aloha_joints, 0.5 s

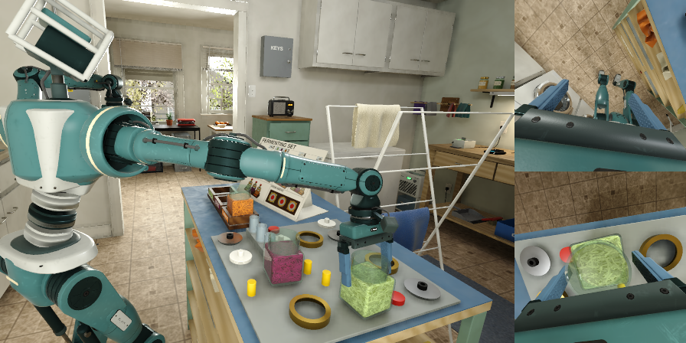R joints 68 94 -84 44 -89 76 -102, 201 -815 88, -12 -17 -98, -81 58 0, 110. L joints 143 53 -121 120 -57 88 -122, 352 221 288, 0 0 -100, 0 -100 0, 110. Torso joints 424. Base. Camera -434 -868 469, 85 46 -25, 48 -88 3
[2.504, 0.925, -2.113, 2.092, -1.000, 1.539, -2.135, 1.00, 1.181, 1.634, -1.470, 0.776, -1.554, 1.334, -1.783, 1.00, 0.424, 0.000, 0.000, 0.000]

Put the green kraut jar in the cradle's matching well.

[2.504, 0.924, -2.113, 2.092, -1.000, 1.539, -2.135, 1.00, 1.155, 1.619, -1.501, 0.760, -1.511, 1.293, -1.788, 1.00, 0.424, 0.000, 0.000, 0.000]
